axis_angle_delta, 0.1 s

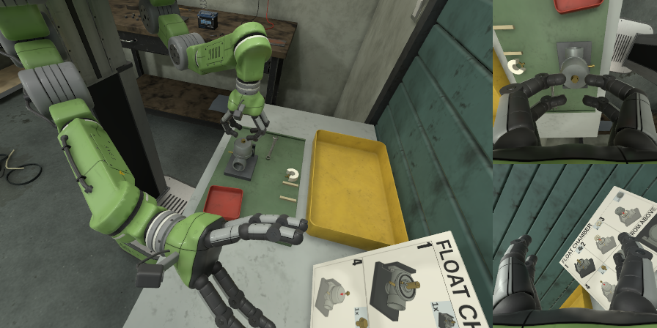R 671 -357 293, 99 -1 11, 9 -59 -80, 126, tips 18 -74 147, 18 74 147, -18 74 147, -18 -74 147. L 442 37 146, 0 0 -100, -99 -14 0, 24, tips 18 20 130, 18 -20 130, -18 -20 131, -18 20 131. Base. Camera 657 -460 591, -26 64 -72, 90 43 7

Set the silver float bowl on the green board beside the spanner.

right position: 0.0 0.0 0.0; thumb: 0.0 0.0 0.0; index: 0.0 0.0 0.0; middle: 0.0 0.0 0.0; ring: 0.0 0.0 0.0
left position: 0.1 -0.2 0.1; rotation: 0.00 0.00 -1.00 29.0; gripper: 2.5; index: 0.0 0.0 0.0; middle: 0.0 0.0 0.0; ring: 0.0 0.0 0.0
base: 0.0 0.0 0.0
